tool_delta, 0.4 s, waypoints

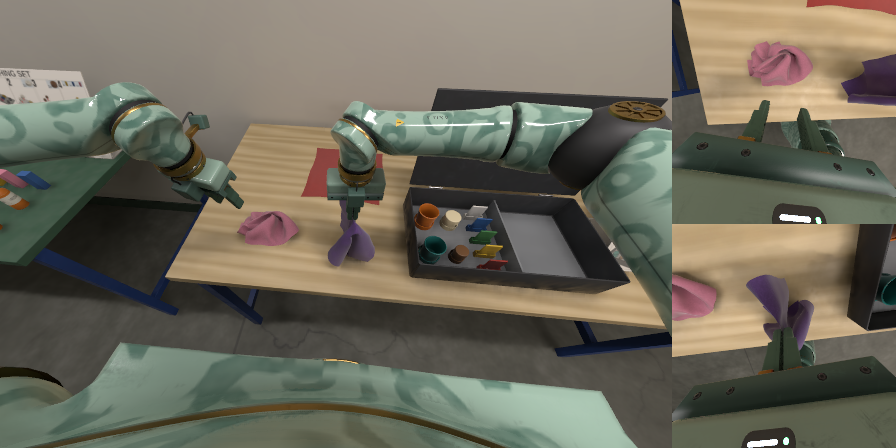R 39 417 321, 1 100 0, 100 -1 -1, 2. L -234 367 320, 11 97 22, 94 -3 -33, 40. Base. Head 5 55. Camera 606, 0 82 57, 100 0 0

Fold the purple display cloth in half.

R500503480500500491503 L502508503490507529500 B500500500 E500500
